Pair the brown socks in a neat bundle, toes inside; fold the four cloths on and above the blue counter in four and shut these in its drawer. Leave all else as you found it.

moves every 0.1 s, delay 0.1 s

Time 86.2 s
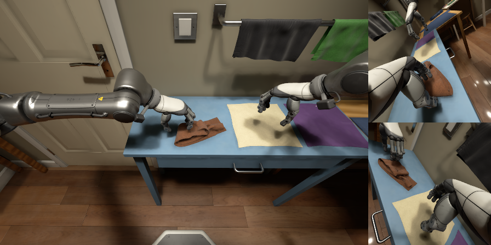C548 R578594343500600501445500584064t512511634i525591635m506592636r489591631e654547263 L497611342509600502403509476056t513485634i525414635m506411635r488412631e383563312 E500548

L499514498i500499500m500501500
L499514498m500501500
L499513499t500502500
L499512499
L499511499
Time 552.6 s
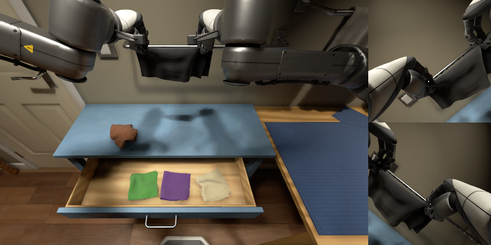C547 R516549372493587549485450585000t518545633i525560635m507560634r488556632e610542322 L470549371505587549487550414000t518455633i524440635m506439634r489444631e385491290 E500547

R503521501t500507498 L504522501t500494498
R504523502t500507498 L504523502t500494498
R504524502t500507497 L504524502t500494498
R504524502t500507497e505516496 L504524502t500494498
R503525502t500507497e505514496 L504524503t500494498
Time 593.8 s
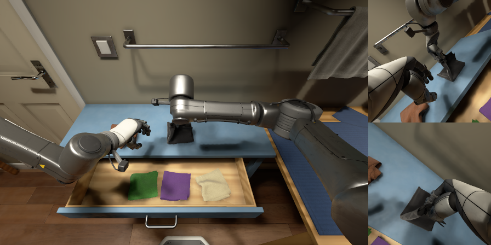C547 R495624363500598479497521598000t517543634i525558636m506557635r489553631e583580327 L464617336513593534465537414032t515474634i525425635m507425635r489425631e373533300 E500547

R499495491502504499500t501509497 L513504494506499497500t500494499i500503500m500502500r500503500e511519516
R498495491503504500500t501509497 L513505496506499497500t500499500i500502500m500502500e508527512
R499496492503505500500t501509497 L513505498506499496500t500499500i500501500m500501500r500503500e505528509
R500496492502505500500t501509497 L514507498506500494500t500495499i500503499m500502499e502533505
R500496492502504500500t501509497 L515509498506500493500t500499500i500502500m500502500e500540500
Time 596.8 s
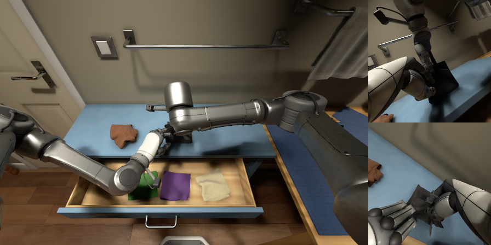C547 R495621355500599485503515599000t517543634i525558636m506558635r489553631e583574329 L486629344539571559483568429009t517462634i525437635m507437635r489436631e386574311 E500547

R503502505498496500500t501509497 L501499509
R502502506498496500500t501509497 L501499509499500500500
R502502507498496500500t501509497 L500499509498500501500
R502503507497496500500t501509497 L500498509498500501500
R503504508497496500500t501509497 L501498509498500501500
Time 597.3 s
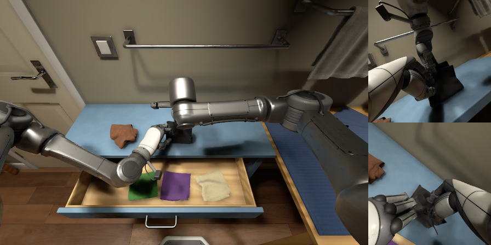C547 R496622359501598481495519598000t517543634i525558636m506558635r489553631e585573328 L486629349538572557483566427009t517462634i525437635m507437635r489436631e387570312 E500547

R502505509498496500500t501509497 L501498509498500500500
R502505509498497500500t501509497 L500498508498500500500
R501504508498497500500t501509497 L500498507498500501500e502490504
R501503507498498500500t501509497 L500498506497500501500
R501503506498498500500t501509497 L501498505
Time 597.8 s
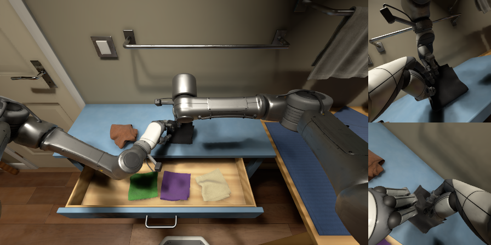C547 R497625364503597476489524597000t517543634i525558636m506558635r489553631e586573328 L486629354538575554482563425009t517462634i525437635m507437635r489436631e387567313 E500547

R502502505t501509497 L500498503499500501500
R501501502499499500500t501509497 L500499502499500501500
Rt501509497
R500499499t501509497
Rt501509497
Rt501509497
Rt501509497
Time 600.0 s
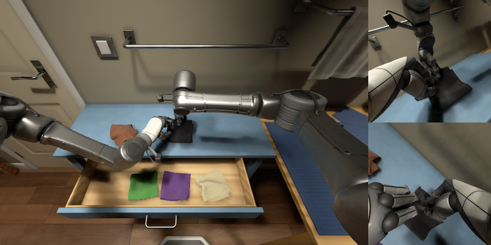C547 R496630370504595469486531594000t517543634i525558636m506558635r489553631e582573329 L486630359536579549481558421009t517462634i525437635m507437635r489436631e387563313 E500547

R500506508497500500500t501509497 L499503507497500501500
R500507506498499500500t501509497 L500503506497500501500
R500506505498500500500t501509497 L500503506497500501500
R500507505498500500500t501509497 L500504505497500501500
R500507505498500500500t501509497 L499505505497500501500
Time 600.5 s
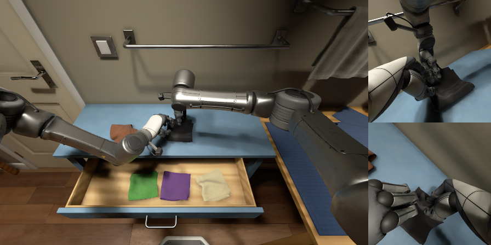C547 R496634374505593464486537592000t517543634i525558636m506557635r489553631e579573330 L485633364535582545481553418009t517462634i525437635m507437635r489436631e388561314 E500547

R500507504498500500500t501509497 L500506506496500501500
R500507504498500500500t501509497 L500506506496500501500
R500507504t501509497 L500506505496500501500
R500506503499500499500t501509497 L500506504496500501500e505496504
R500505502499500499500t501509497 L500505504496500501500
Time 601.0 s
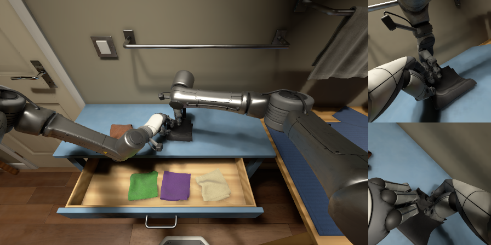C547 R496638377506592460486540590000t517543634i525558636m506557635r489553631e576575330 L484636367534586539480547414009t517462634i525437635m507437635r489436631e388560315 E500547

R500504501499500500500t501509497 L501504503497500501500
R500503501t501509497 L500503501498500501500
R501501500t501509497
R501500499500500500500t501509497
Rt501509497
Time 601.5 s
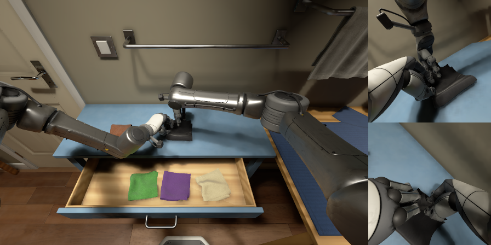C547 R495640378506591459486542590000t517543634i525558636m506557635r489553631e573576330 L484639368533588535479542412009t517461634i525437635m507437635r489436631e390559316 E500547

Rt501509497
Rt501509497
Rt501509497
Rt500506498i499496498m500500499r500502500
Rt500499500i499501499m500503500r500507500
R501498499501500500500t499496501i499504500m500504501r500508500
Rt499495501r500507500
R501498499502500500500t499495501i500504501m500503501r500505500
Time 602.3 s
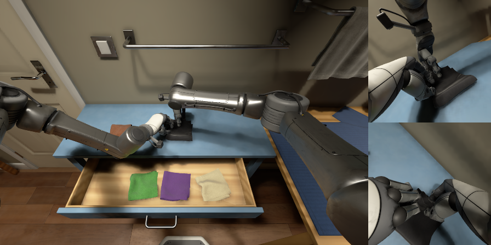C547 R496640378506591459486541590003t517541634i525561635m506561635r489560631e574576330 L484639368533588535479542412009t517461634i525437635m507437635r489436631e390558316 E500547

Ri500502500
R501499498502500501500t500497500i500503500m500503500r500504500
R501498498t500499500i500501500m500501500r500501500
R501498500502500500500t499497500i500504500m500504500r500504500
R500498502502500500500t500499500i500501500m500502500r500501500
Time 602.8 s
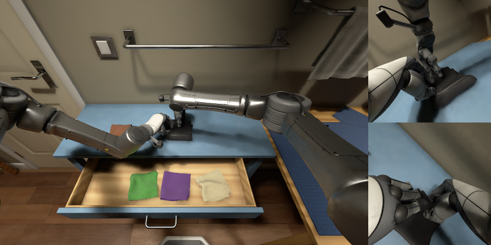C547 R496640378506592462486539591012t516537635i525565636m506564636r489565631e575576330 L484639368533588535479542412009t517461634i525437635m507437635r489436631e390559316 E500547

R500498502502500501500t499496500i500504500m500504500r500504500
R500498503502500501500t500499500i500501500m500501500r500501500
R500498504503500500500t499496500i500504500m500504500r500504500
R500497505503500500500t500499500i500501500m500501500r500501500
R500497504503500501500t499496500i500504500m500504500r500504500
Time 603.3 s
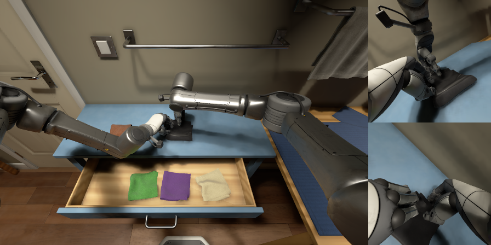C547 R495640381505594466486535593020t516533635i525569636m506569636r489570631e575576330 L484639368533588535479542412009t517461634i525437635m507437635r489436631e390559316 E500547

R500497503503500501500t500499500i500501500m500501500r500501500
R500497502504500501500t499496500i500504500m500504500r500504500
R501495501504500500500t500499500i500501500m500501500r500501500
R502494499504500500500t499496500i500503500m500504500r500504500
R502492498505500501500t500499500i500501500m500501500r500501500
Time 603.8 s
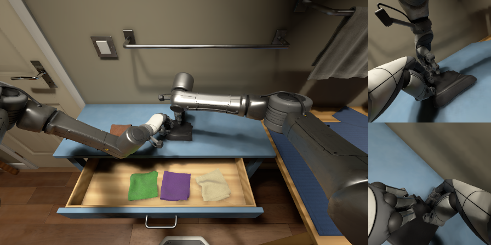C547 R495638383505596472486529595027t515529635i525573636m506573636r489573631e576576329 L484639368533588535479542412009t517461634i525437635m507437635r489436631e390559316 E500547

R504491497505500501500t499496500i500504500m500503500r500503500
R505489497505500501500t500499500i500501500m500500499r499500500
R506488497506500501500t499496500i500503500m500503500r500503500
R506488497506500501500t500499500i501500500m500501500r500501500e511495499
R507489497505500501500t499496499i500504500m500504500r500504500
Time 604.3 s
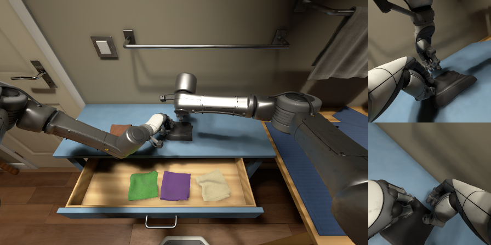C547 R497633382503598482485519597035t514525635i525576636m506576635r489577631e581575329 L484639368533588535479542412009t517461634i525437635m507437635r489436631e390559316 E500547

R507489497505500501500t500499500i500501500m500501500r500501500
R509490495505500501500t499496500i500504500m500504500r500504500
R509491492505500501500t500499500i500501500m500501500r500501500
R511491489505500501500t499496500i500504500m500505500r500504500
R512491485505500500500t500499500i500501500m500501500r500501500
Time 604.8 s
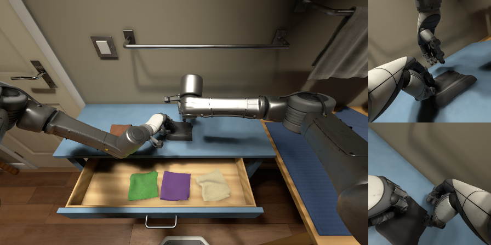C547 R501628380501600491485509598042t514522634i525580636m506580635r489580631e588574327 L484639368533588535479542412009t517461634i525437635m507437635r489436631e390558316 E500547

R514492483506500500500t499496500i500504500m500504500r500504500
R514492481506500501500t500499500i500501500m500501500r500501500
R515492480505500501500t499496500i500504500m500504500r500504500
R515492479504500501500t500499500i500501500m500501500r500501500
R514493479504500500500t499496500i500504500m500504500r500504500e518499492
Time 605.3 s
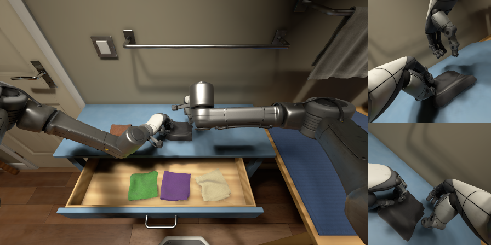C547 R508624372499600502485498599050t513518634i525584636m506584635r489585631e598575323 L484639368533588535479542412009t517461634i525437635m507437635r489436631e389559316 E500547

R513494480504500500500t500499500i500501500m500501500r500501500e517500492
R512494481504500500500t499496500i500504500m500504500r500504500e515501492
R511495483503500501500t500499500i500501500m500501500r500501500e513502492
R510496486503500500500t499496500i500504500m500504500r500504500e511500494
R507498489502500500500t499493500i500507500m500506500r500507500
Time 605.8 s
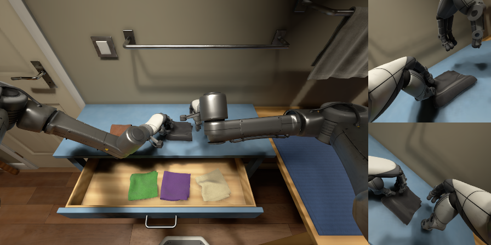C547 R514621363498600509485491598057t513514635i525587636m506588635r488588631e607576319 L484639368533588535479542412009t517461634i525437635m507437635r489436631e389559316 E500547

R504498494m500506500
R501499497t499496499
hold
hold
Rt500501500 L500497499
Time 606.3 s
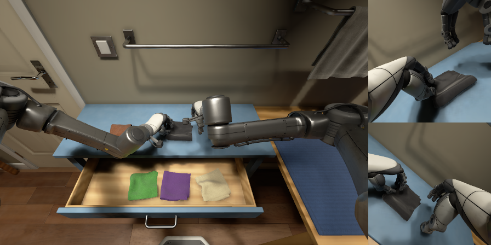C547 R516621361498599511485489598070t512508634i525594636m506594635r488595631e609576317 L484639368533588535479542412009t517461634i525437635m507437635r489436631e389558316 E500547

Ri500499500m500499500r500499500 L501494499
L501491499
R500499500500501500500t500501500 L500489499
Ri500499500r500499500 L500487499
R500500500t500501500m500499500r500499500 L501486499e500489501
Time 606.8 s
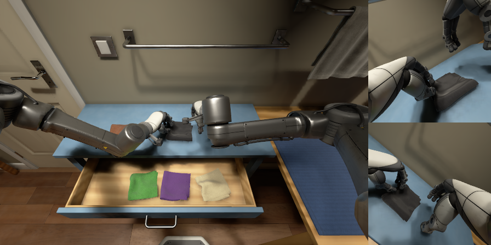C547 R516620361498599510486489598068t512509634i525593636m506593635r488594631e609576318 L484635368533588535479542412009t517462634i525437635m507437635r489436631e389556316 E500547

R500500500t500504500i500499500 L500487499e500488501
R500500500500501500500t500508500i500496500m500497500r500498500 L500487499t500502500i500498500m500498500r500498500
R500500500t500501500i500498500m500498500 L498488498499500501500
R499500501500501500500t500503500i500498500m500498500r500497500 L496488495499500503500t500503500i500498500m500498500
R499500501t500498500 L493488491499500506500t499503500i500498500m500498500r500498500
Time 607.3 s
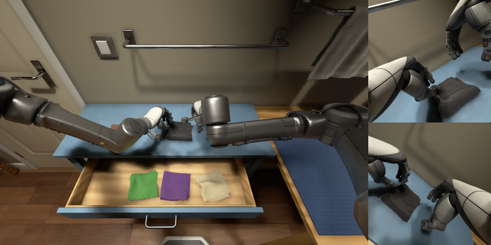C547 R516621361499599510487490599061t512513634i525590636m506591635r488592631e608576318 L483629368532589534479541412012t516463634i525435635m507435635r489434631e388551316 E500547

R498501501500501500500t500501500i500499500m500498500 L489488488498500508500i500497500m500498500r500498500
R498501501t500502500m500499500r500499500 L486488486498501509500t499503500i500497500m500497500r500497500e497473497
R497502502499501500500t500507500i500497500m500498500r500497500 L484488484497501510500e498472496
R497502502499501500500t500501500m500498500r500498500 L482488484497500510500t499503500i500497500m500497500r500497500e496474494
R496502502500501500500t500503500r500497500 L482489483497500509500e496475493
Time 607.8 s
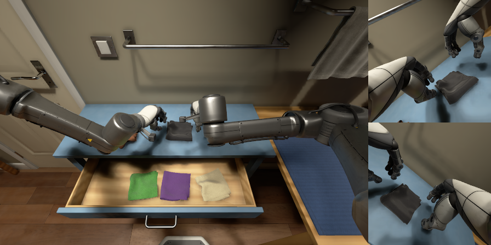C547 R514622363499600509489491599055t513517634i525588636m506589636r489588631e607577319 L476623361519593530472535410020t516467634i525432635m507431635r489431631e386539314 E500547

R496503501500501500500t500498500i500499500r500499500 L482490484497501508500t499504500i500496500m500496500r500496500
R497503501500501500500t500502500i500499500m500499500r500497500 L482490485497501506500t500502500i500498500m500498500r500498500e488485487
R497503502500501500500t500506499i500496499m500498499 L481491487497501504500t499503500i500497500m500497500r500496500
R495504502500501500500t500502500i500497500m500497500r500497500 L481491488497501503500r500498500
R494506501500502500500t500501500m500499500 L480491488496502502500t499504500i500496500m500496500r500497500
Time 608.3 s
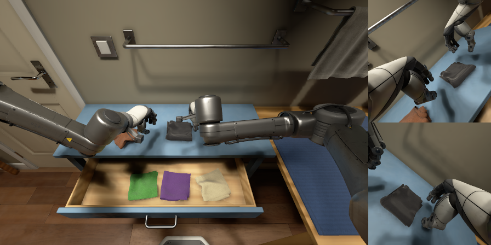C547 R512624364499600509491491599049t514520634i525584635m506586635r489585632e604578320 L466618354509596525467527409028t515472634i525427635m507427635r489426631e380529308 E500547

R495507502t500505500i500497500m500498500r500497500 L478492487496503502500t500502500i500498500m500498500
R495507502500501500500t500501500m500498500r500498500 L477492488496504502500t499503500i500497500m500497500r500497500
R494507502500501500500t500501500i500498500m500499500r500497500 L477492488496504502500e478495471
R494508502500502500500t500505500i500496500m500497500 L478492488497504501500t499504500i500497500m500497500r500497500
R495508501t500501500i500498500r500497500 L478493489497504501500t500502500
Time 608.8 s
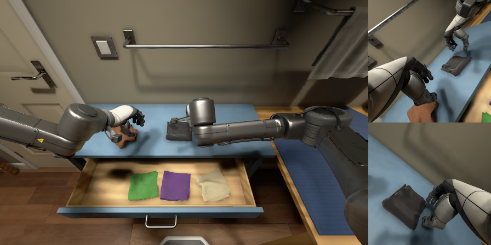C547 R509629366499600508493492599044t514522634i525581635m506584635r489581632e600581321 L454615347507598518461519410036t514475634i525423635m507423635r489422631e370524294 E500547

R495507501500501500500t500499500m501500500 L481494490497504501500t499503500i500497500m500497500r500497500
R496507501500501500500t500503500i500497500m500499500r500498500 L483494492497503501500
R497506501t500500501i500499500 L486495493498503501500t499503500i500497500m500497500r500497500
R498504500500501500500t500501500i500499500m500495500r500499500 L490496494498503501500
R499502499t500503499i500498500m500499500 L495498496
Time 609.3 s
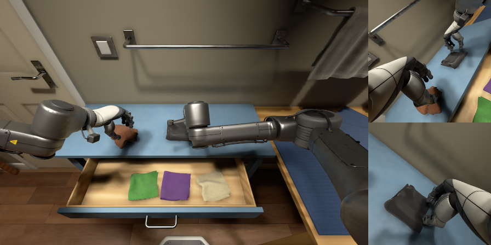C547 R506632367500600508495492600038t514525634i525577635m506581635r489578632e596584321 L444612343506599513455515412045t514480634i525419635m507419635r489418631e362521280 E500547

Rt500499500i500499500m500497500 Lt500501500
Rt500499500
Ri500501500
Rt500499500
R500501499
R500504499
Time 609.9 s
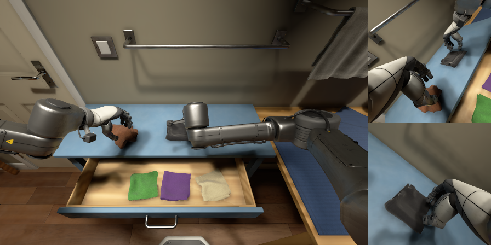C547 R506633367500600508496492600036t514525634i525577635m506577635r489578631e596585321 L443612342506599512454514412047t513481634i525418635m507418635r489417631e362520278 E500547

R500508499
R501510500
R500511499e499504499
R500512499e499504499
R500511499
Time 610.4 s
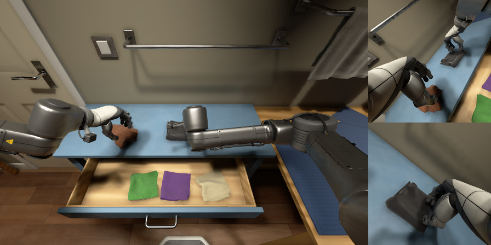C547 R506638367500600508496492600036t514524634i525577635m506577635r489578631e595587320 L443612342506599512454514412047t513481634i525418635m507418635r489417631e362520278 E500547

R500511499
R500509499
R500506499t500498500i500502500m500502500r500502500
R500503500
R500503501499500501500t500497500
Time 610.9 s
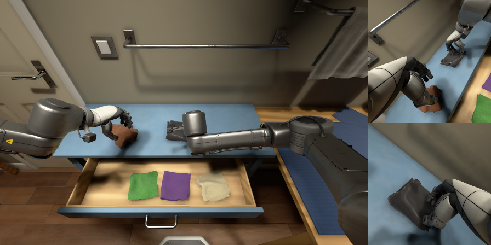C547 R505642367500600508496492600037t514524634i525578635m506577635r489578632e594589320 L443612342506599512454514412047t513481634i525418635m507418635r489417631e362520278 E500547

R501502502t499495500i500503500m500503500r500503500
R501502503i500502500m500502500r500502500
R501502502500500500500t499493500i500504500m500504500r500504500
R501502501t499495501i500502500m500502500r500502500
R501502502500500500500t499493501i500504500m500504500r500504500
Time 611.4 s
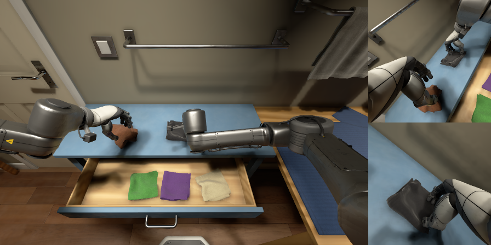C547 R505643368499600506495494600046t514520633i525582635m507581635r489582632e594589320 L443612343506599512454514412047t513481634i525418635m507418635r489417631e362520279 E500547

Ri500502500m500502500r500502500
R502502501t499492500i500504500m500505500r500504500
R502502501t499492500i500503500m500503500r500503500
Rt499492500
hold
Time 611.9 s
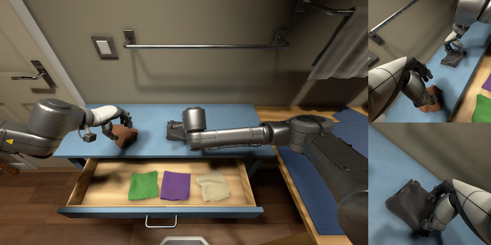C547 R505642370499600506495494600057t513514634i525587635m507587635r489587632e594588320 L443612342506599512454514412047t513481634i525418635m507418635r489417631e362520279 E500547

R502502499500500500500
Rt499497500
hold
Rt500498500
Rt500497500i500502500m500502500r500502500
R502497498
R502491498t499496500i500503500m500503500r500503500
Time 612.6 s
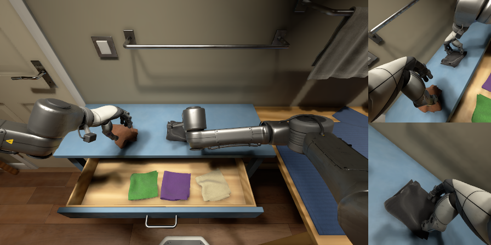C547 R505642370499600505495495600061t512511634i525588635m507588635r488589632e594588320 L443612342506599512454514412047t513481634i525418635m507418635r489417631e362520279 E500547

R501485499
R500482499t500500499i500503500m500503500r500503500e500488505
R501484499t500502500m500502500
R501488499t500499500i500503500m500503500r500503500
R500493498t500499500
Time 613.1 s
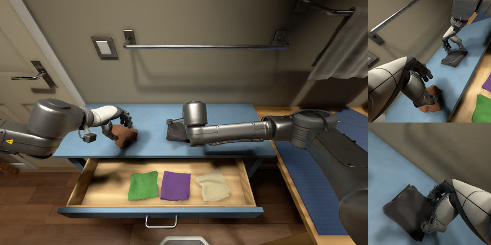C547 R505636370499600506495494600067t512509634i525592635m507592635r488593632e595585322 L443612342506599512454514412047t513481634i525418635m507418635r489417631e362520278 E500547

R499497496501500500500
R498499493t500497500i500503500m500503500r500503500
R497500490501501500500t500499500i500501500m500501500r500501500
R496500488502501500500t499496500i500504500m500504500r500504500
R495500486503500500500t500499500i500501500m500501500r500501500
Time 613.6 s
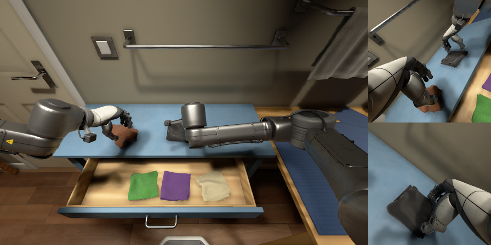C547 R504635367499600507496493600073t511506634i525595635m507595635r488596632e594585322 L443612342506599512454514412047t513481634i525418635m507418635r489417631e362520278 E500547

R495499484503500500500t499496500i500504500m500504500r500504500
R494499483502501500500t500499500i500501500m500501500r500501500
R493500483502501500500t499496500i500504500m500505500r500504500
R493500482503501500500t500499500i500501500m500502500r500502500e491505501
R494500482503501500500t499496500i500504500m500504500r500505500
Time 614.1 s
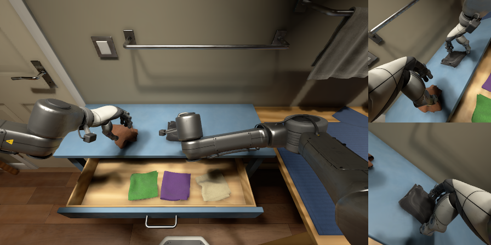C547 R500635359499599512497488599082t511502634i525600636m507600635r488601632e591589321 L443612342506599512454514412047t513481634i525418635m507418635r489417631e362520278 E500547

R494500483503501500500t500498500i500502500m500501500r500502500
R494500484502501500500t499495500i500505500m500504500r500504500
R494500485502500500500t500499500i500502500m500502500r500501500
R496500488502500500500t499496500i500504500m500505500r500504500
R497500490t499495500i500505500m500506500r500506500
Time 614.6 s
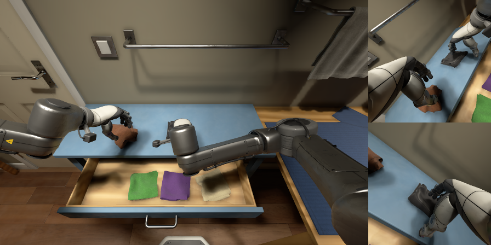C547 R497635351499599517499483599091t510498634i525605636m507604635r488605632e587592321 L443612342506599512454514412047t513481634i525418635m507418635r489417631e362520278 E500547

R498499494501500500500
R500499497
hold
hold
R501502499500501500500 L499498499
R500505499 L496497500
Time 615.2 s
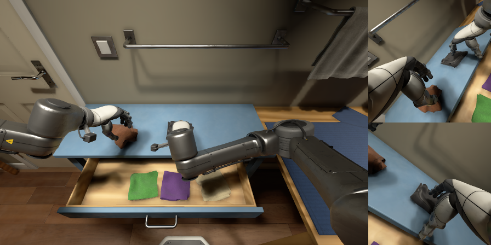C547 R496635349500598518499482598102t509492634i525610636m507610635r488611632e585594320 L443612342506599512454514412047t513481634i525418635m507418635r489417631e362520278 E500547

R500508499t500501500m500499500r500499500 L495497500
R500510498500501500500e498503499 L494497499500501500500e495503492
R500512498e498503499 L493496499e494505490
R500512499501501500500 L492495500501501500500
R500512499501501500500i500499500 L492495500501501500500
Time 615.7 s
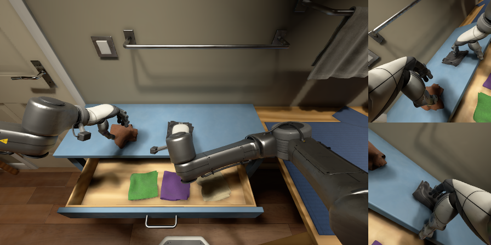C547 R496640349500598518500482598100t509493634i525610636m507609635r488610632e584596320 L440611343507599512454514412047t513481634i525418635m507418635r489417631e360520274 E500547

R500511499500501500500 L491495500500501500500
R500509499500501500500 L491495500500502500500
R501506498t500501500i500499500m500498500 L489495500
R501503497t500503500m500499500r500496500 L488495500500501500500e495501488
R501501497501500501500t500507501i499496501m500498500r500494500 L488494500500501500500e495502487
